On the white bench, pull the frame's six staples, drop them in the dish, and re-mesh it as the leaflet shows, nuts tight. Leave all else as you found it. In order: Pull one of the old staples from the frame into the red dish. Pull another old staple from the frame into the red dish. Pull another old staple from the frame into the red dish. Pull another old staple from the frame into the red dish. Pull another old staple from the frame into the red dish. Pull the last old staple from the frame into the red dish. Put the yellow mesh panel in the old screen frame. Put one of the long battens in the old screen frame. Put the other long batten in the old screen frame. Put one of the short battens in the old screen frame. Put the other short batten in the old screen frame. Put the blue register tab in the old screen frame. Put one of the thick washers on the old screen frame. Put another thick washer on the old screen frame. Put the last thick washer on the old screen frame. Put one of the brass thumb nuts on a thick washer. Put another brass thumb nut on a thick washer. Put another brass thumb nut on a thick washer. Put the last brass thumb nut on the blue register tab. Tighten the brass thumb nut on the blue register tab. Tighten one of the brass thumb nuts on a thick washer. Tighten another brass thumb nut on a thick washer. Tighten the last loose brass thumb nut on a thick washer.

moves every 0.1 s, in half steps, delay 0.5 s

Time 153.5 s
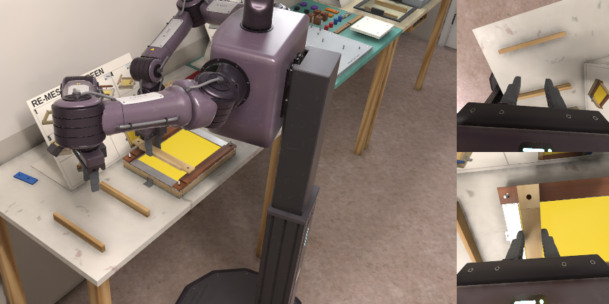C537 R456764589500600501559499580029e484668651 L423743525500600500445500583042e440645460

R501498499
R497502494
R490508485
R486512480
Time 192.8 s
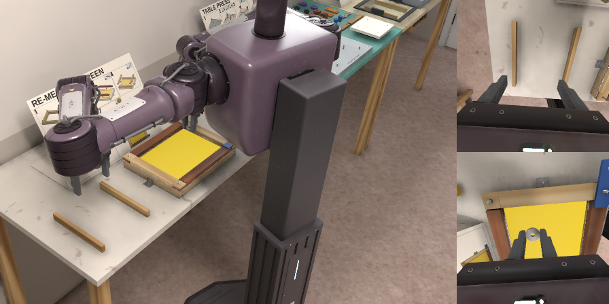C537 R484762618500600501580500440024e542665649 L423743526500600500560500580090e436658456

R490500393e429494433
R492502394e436502429
R493506398e447518428
R495508414e460518438
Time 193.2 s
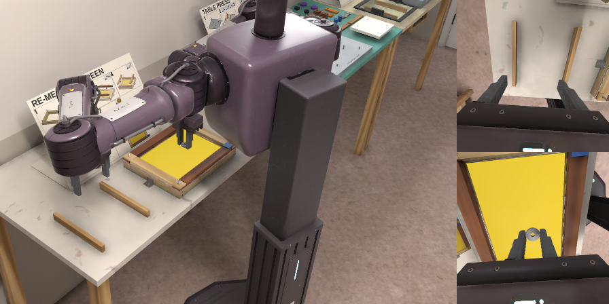C537 R481762594500600501580500441024e527665640 L423743526500600500560500580090e436657456

R496506438
R500504469
R501500490
hold
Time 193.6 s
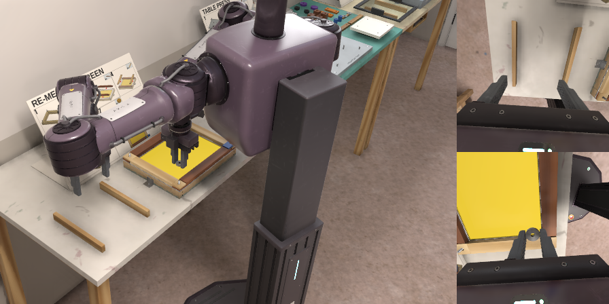C537 R479763570500600501580500441024e513666625 L423743526500600500560500580090e436658456

hold
hold
R503500500
hold
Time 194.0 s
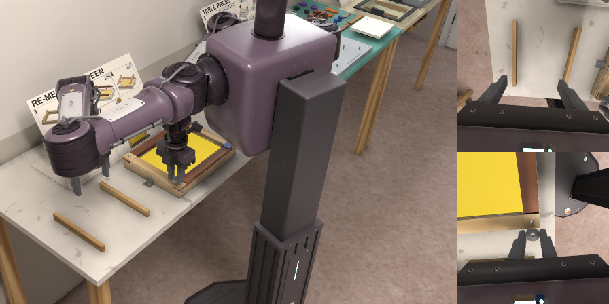C537 R477764558500600501580500440024e510668618 L423743526500600500560500580090e436658456

R501500501
hold
hold
hold
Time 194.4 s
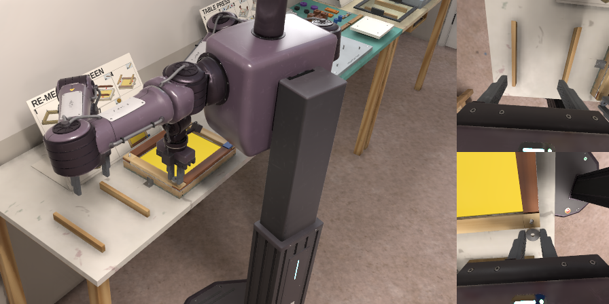C537 R477764558500600500580500441024e510668618 L423743526500600500560500580090e436658456

R513506513
R520514522
R514512517
R507506507
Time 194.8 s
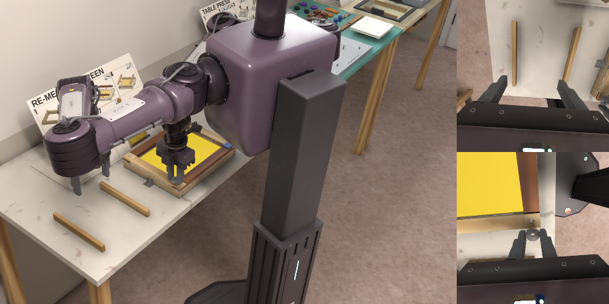C537 R477764559500600500580500441024e510668618 L423743526500600500560500580090e436658456

R503504500
R501504499
R501506499
R503506500
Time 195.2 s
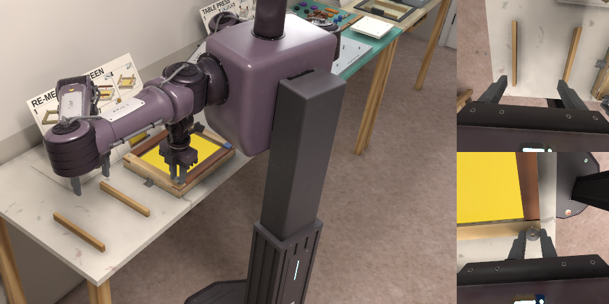C537 R479767562500600500580500441024e511669621 L423743526500600500560500580090e436658456

hold
hold
hold
hold
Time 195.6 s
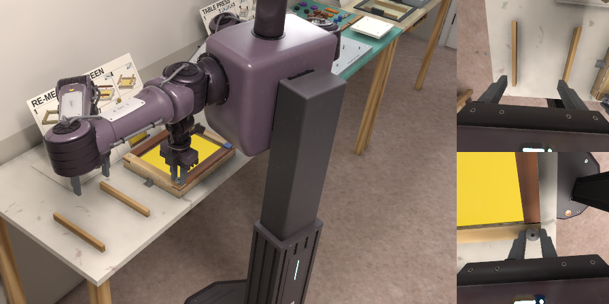C537 R479768562500600500580500441024e511670621 L423743526500600500560500580090e436658456

hold
R503506500
R503512500500500500512
R503508500
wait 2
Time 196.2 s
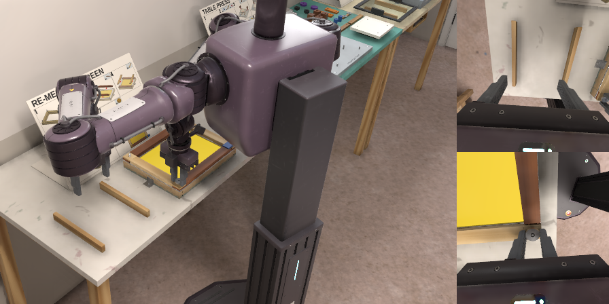C537 R480768562500600500580500441024e511670621 L423743526500600500560500580090e436658456

hold
hold
R503498500
R503480500
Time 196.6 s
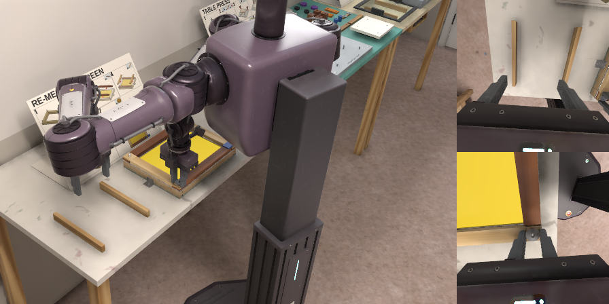C537 R480770562500600500580500441024e512671621 L423743526500600500560500580090e436658456

R503462500
R503456500
R503462500
R503478500
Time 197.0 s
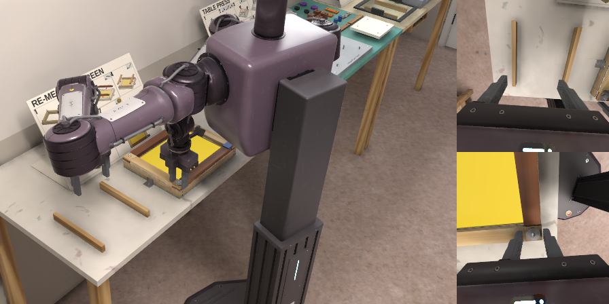C537 R480770562500600500580500441036e512671621 L423743526500600500560500580090e436658456

R503492500
hold
hold
hold
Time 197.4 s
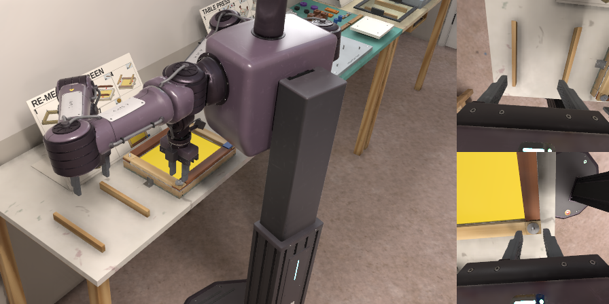C537 R479762562500600500580500441036e512667622 L423743526500600500560500580090e436658456

B500500501
B503496510
B509491527
B515485544
B519482555
B520480558
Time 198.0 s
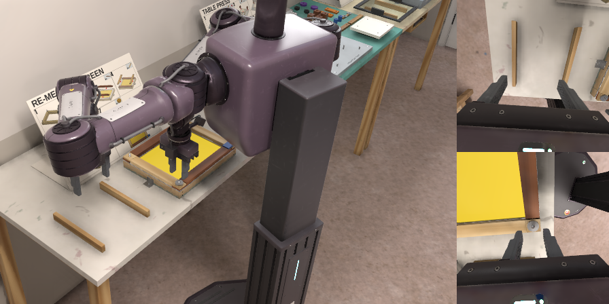C537 R479761562500600500580500441036e512667622 L423743526500600500560500580090e436658456

B519481555
B515485545
B509491530
hold
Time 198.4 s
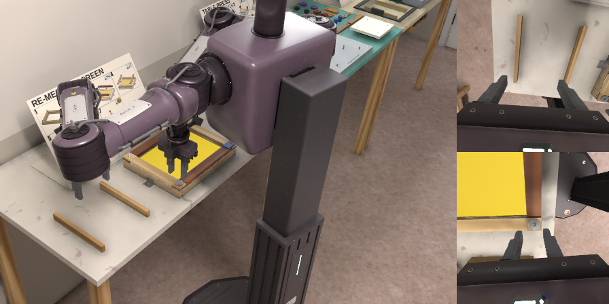C537 R478761562500600500586500449036e502667627 L425743520500600500552500586090e447658452

hold
hold
hold
hold
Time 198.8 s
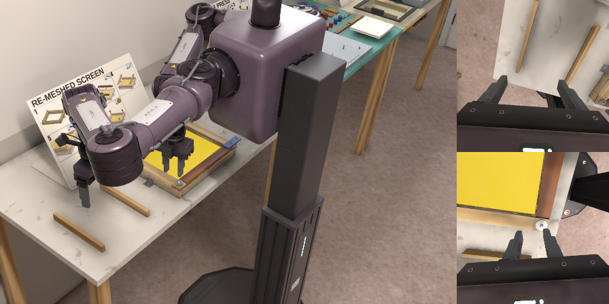C537 R475761563500600500593500463036e490667629 L430743514500600500538500593090e461658449

R509500534500502500500 L503498503
R515500565500504500500
R519500586500504500500e528476572
R522500600500504500500e533458575
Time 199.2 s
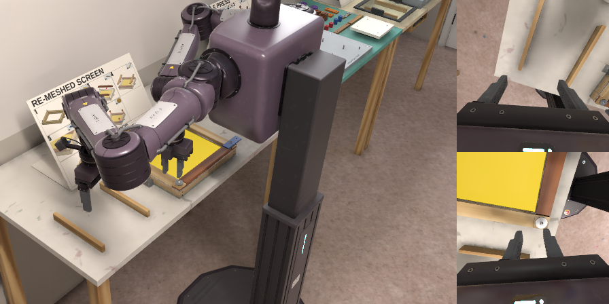C537 R475761562500600501593500464036e490667629 L430743512500600501537500593090e461658449

R522498606500506500500e545464580
R522498606500506500500
R522500603500506500500e566492581
R522500603500506500500
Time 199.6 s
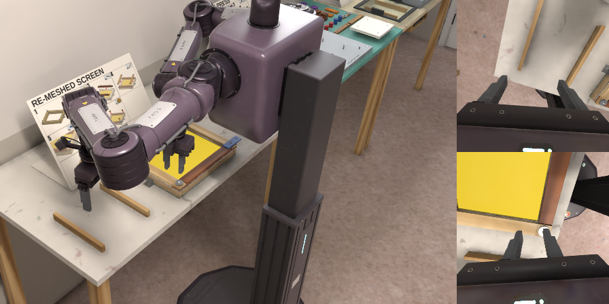C537 R476761572500600500592500462036e494664640 L430743513500600500537500593090e460658449

R522500606500504500500
R522500606500504500500
R522502606500506500500
R521500604500506500500e577480542
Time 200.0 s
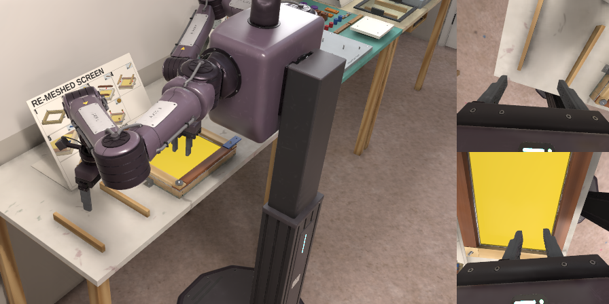C537 R481761595500600500591500458036e507659659 L430743513500600500537500593090e461658449

R524500604500506500500
R521500604500506500500
R521500604500506500500
R521500604501506501500
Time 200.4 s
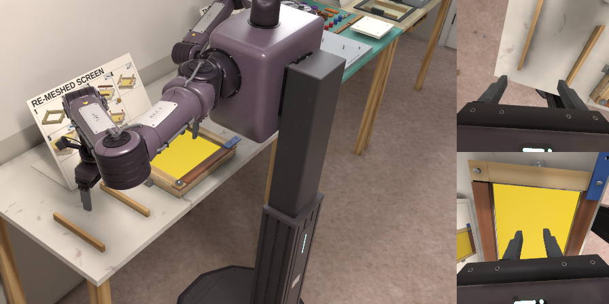C537 R485761619500600500589500454036e525656673 L430743513500600500537500593090e461658449

R522500606501506501500
R522500606500506500500e561514509
R521500604500506500500e551514505
R522502606501506499500e538506504
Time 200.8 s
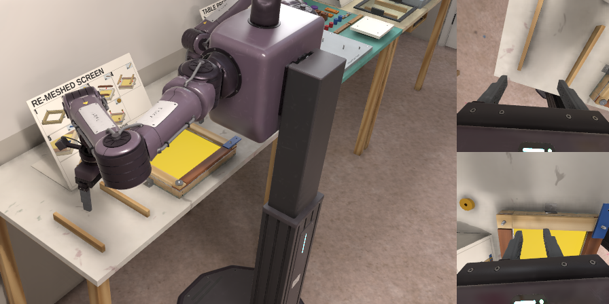C537 R490761642500600500587500450036e543652680 L430743513500600500537500593090e461658449

R521500604501506499500e524502501
R522502603500506500500e518498501
R521504604501504501500e504500499
R520506600501504501500
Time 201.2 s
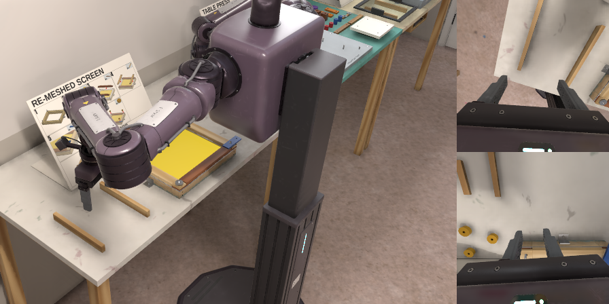C537 R494762666500600499584500446036e557654682 L430743513500600500537500593090e461658449

R517508583501506501500
R513508561
R507504530
R503500508
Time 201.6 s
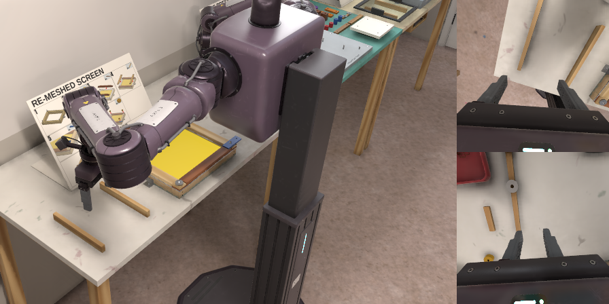C537 R499762689500600499582500443036e562654682 L430743513500600500537500593090e461658449

hold
hold
hold
hold
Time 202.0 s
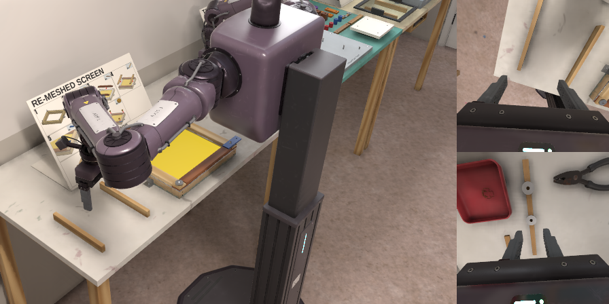C537 R502764706500600500580500440036e561655682 L430743513500600500537500593090e461658449

R500498497
R500498494
hold
R501498499
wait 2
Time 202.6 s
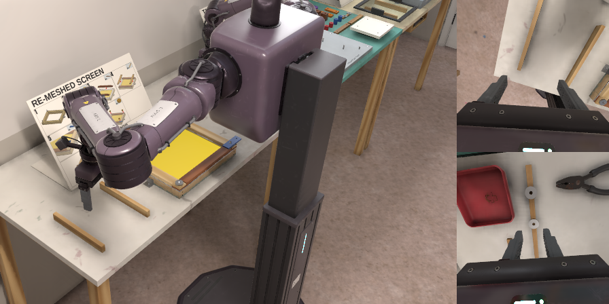C537 R502764706500600500580500440036e561655682 L430743513500600500537500593090e461658449

R501520499
R503540497
R503550497
R501550499500500500500
R503544497
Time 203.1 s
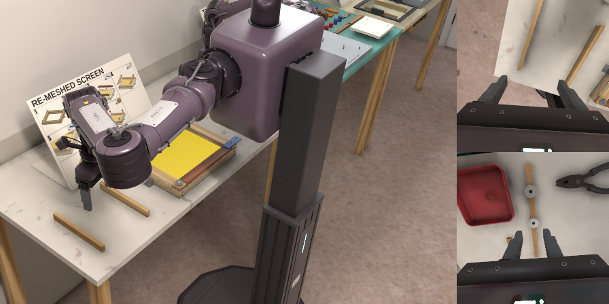C537 R502764706500600500580500440036e561655682 L430743513500600500537500593090e461658449

R501534499
R503518500
R501504499
hold
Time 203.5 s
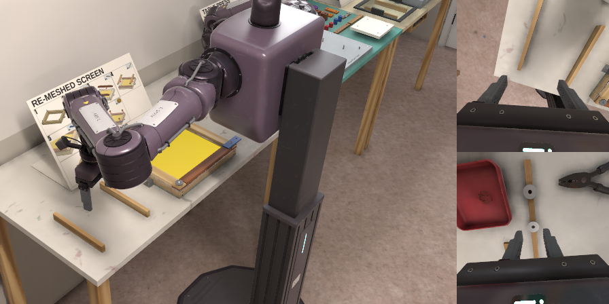C537 R502773706500600500580500440036e557660682 L430743513500600500537500593090e461658449

R501498499500500500464
hold
R501500499
hold
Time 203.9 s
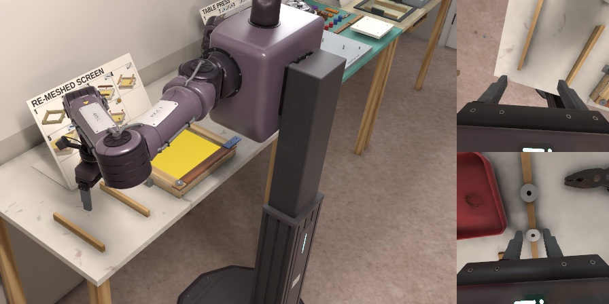C537 R502780706500600500580500440036e555663681 L430743513500600500537500593090e461658449

hold
hold
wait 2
R503466500e503478503
R500434497
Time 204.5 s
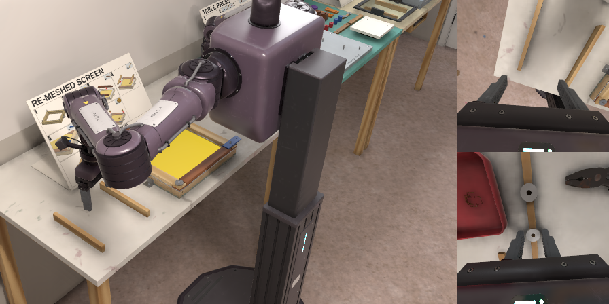C537 R502780706500600500580500441025e555663681 L430743513500600500537500593090e461658449

R488418478
R480424455
R464452431
R451484413
R447498406
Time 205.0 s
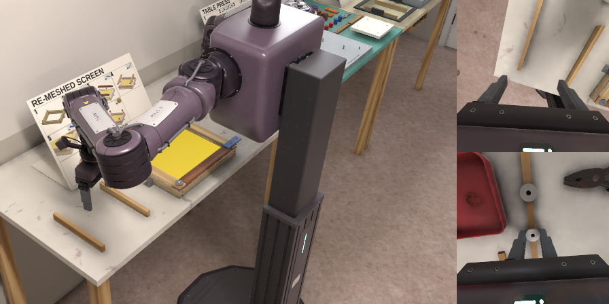C537 R502775706500600500580500440024e557658682 L430743513500600500537500593090e461658449

R448498404e449500495
R449500403e441498492
R448498404500500500500
R449498406
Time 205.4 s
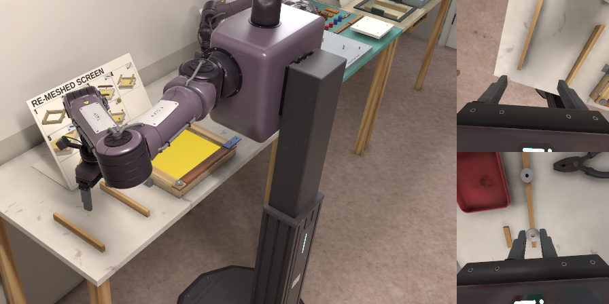C537 R495762694500600500580500440024e557655682 L430743513500600500537500593090e461658449

R448498407
R449500406
R449500406e426512470
R449500406e426508464
